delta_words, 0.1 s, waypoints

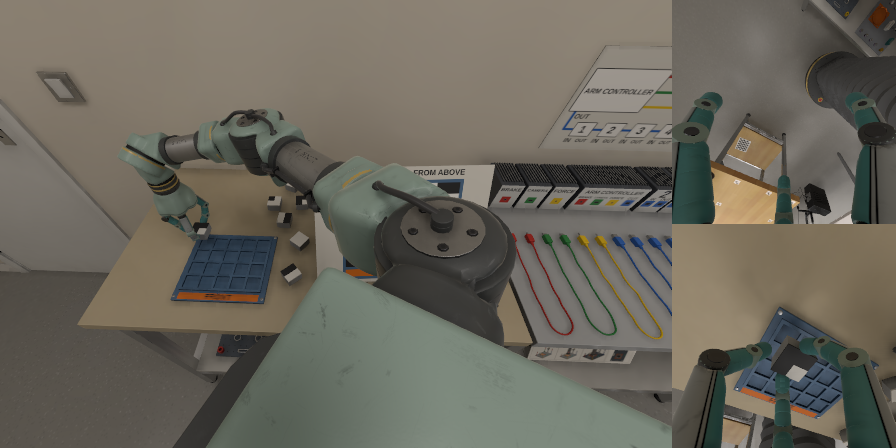R -380 586 474, 3 100 0, 100 -3 -3, 39, tips 0 -24 145, 27 13 146, -25 12 146. L -470 263 -258, 0 100 0, 48 0 88, 142, tips 0 82 147, 71 -41 147, -71 -41 147. Base. Head -62 50. Camera 670, 0 77 64, 100 0 0

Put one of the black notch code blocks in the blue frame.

R left 3 near 1 tipaway 0 close 14t500500500i494499498m506499498 L away 1 tipaway 0 B500500500
